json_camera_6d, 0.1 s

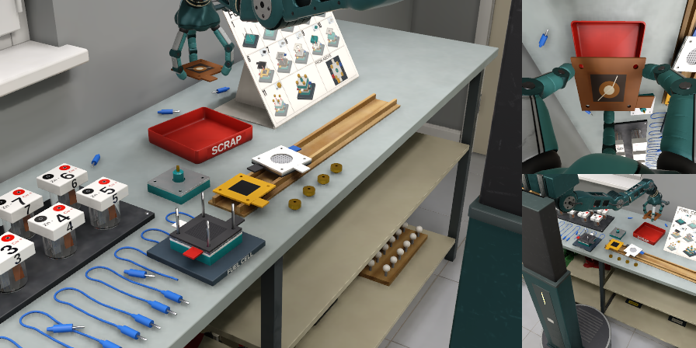R -135 -235 1622, 0 88 47, 30 45 -84, 94, tips 0 -59 152, 50 29 152, -43 25 152. Base. Camera 744, 0 -88 -48
{"arm": {"position": [-0.135, -0.235, 1.622], "rotation": [0.954, -0.145, 0.262, 0.300, 0.451, -0.840], "gripper": 0.094, "thumb": [0.000, -0.059, 0.152], "index": [0.050, 0.029, 0.152], "middle": [-0.043, 0.025, 0.152]}, "base": [0.000, 0.000, 0.000]}

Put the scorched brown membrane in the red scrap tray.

{"arm": {"position": [-0.136, -0.216, 1.631], "rotation": [0.954, -0.145, 0.262, 0.300, 0.452, -0.840], "gripper": 0.079, "thumb": [0.000, -0.046, 0.152], "index": [0.036, 0.014, 0.151], "middle": [-0.038, 0.014, 0.151]}, "base": [0.000, 0.000, 0.000]}
